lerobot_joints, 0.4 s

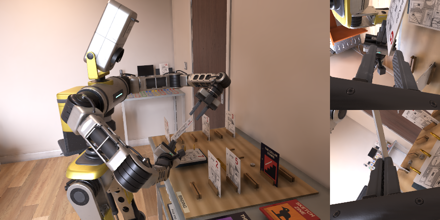R joints 59 33 -113 105 -122 -36 -141, 318 86 147, 11 98 15, 71 3 -71, 1. L joints 89 33 -84 72 -50 110 -33, 419 137 267, -62 -32 -72, 75 4 -66, 26. Torso joints 465. Base. Camera 470 -940 604, -17 95 -27, 99 16 -5
{"right_j1.pos": 59.3, "right_j2.pos": 32.7, "right_j3.pos": -112.9, "right_j4.pos": 105.1, "right_j5.pos": -122.1, "right_j6.pos": -36.0, "right_j7.pos": -141.1, "right_grip.pos": 1, "left_j1.pos": 88.8, "left_j2.pos": 32.9, "left_j3.pos": -84.4, "left_j4.pos": 71.5, "left_j5.pos": -49.9, "left_j6.pos": 109.7, "left_j7.pos": -32.9, "left_grip.pos": 24, "t1.pos": 465.1, "forward.pos": 0.0, "left.pos": 0.0, "turn_left.pos": 0.0}

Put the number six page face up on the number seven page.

{"right_j1.pos": 63.0, "right_j2.pos": 32.6, "right_j3.pos": -114.8, "right_j4.pos": 106.5, "right_j5.pos": -116.0, "right_j6.pos": -30.4, "right_j7.pos": -129.5, "right_grip.pos": 0, "left_j1.pos": 91.7, "left_j2.pos": 43.5, "left_j3.pos": -88.3, "left_j4.pos": 84.6, "left_j5.pos": -51.9, "left_j6.pos": 103.6, "left_j7.pos": -33.9, "left_grip.pos": 24, "t1.pos": 464.6, "forward.pos": 0.0, "left.pos": 0.0, "turn_left.pos": 0.0}
